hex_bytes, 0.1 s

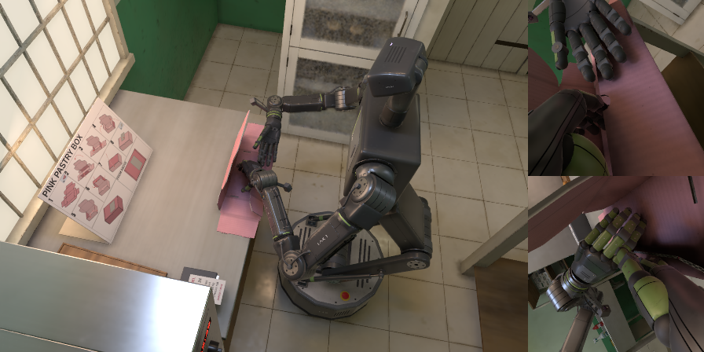R 88 1153 944, 24 -51 -82, -41 72 -56, 27, tips 55 104 74, 26 141 100, 6 152 101, -17 145 98, -40 123 85. L -13 1269 843, -44 89 6, -4 5 -100, 70, tips 10 -5 124, 19 -90 125, 4 -89 125, -13 -90 122, -28 -92 108. Base. Camera 2075, 4 83 56, 100 -4 0

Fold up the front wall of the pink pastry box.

800800800800800800A6E800800800800800800800800800800800800800800800800800800800800800489800800800800800800800800800800800800800800800800800800
